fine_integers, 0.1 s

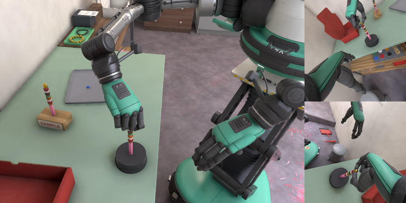R 547 -161 154, 0 0 -100, 7 100 0, 1, tips 18 34 105, 19 58 107, 7 44 70, -10 40 62, -21 40 56. L 438 53 146, 1 -1 -100, -86 51 -1, 96, tips 15 12 123, 21 -106 124, 4 -106 125, -13 -107 122, -28 -104 102. Camera 829 191 617, -55 -54 -64, -72 69 5
54664,-16123,15369,-1152,-31383,34,136,1823,3441,10527,1877,5761,10710,667,4392,6997,-956,4020,6210,-2078,4011,5604,43796,5256,14623,-15606,27261,-157,9600,1508,1199,12309,2107,-10567,12423,400,-10622,12529,-1251,-10689,12155,-2811,-10440,10220

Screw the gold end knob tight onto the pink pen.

54595,-16412,15328,-8117,-30327,39,0,1843,3920,10370,1945,5285,10511,667,4391,6698,-957,4017,5944,-2085,3971,5454,43731,5201,14658,-15604,27251,-151,9600,1508,1199,12309,2107,-10567,12423,400,-10622,12529,-1251,-10689,12155,-2811,-10440,10220
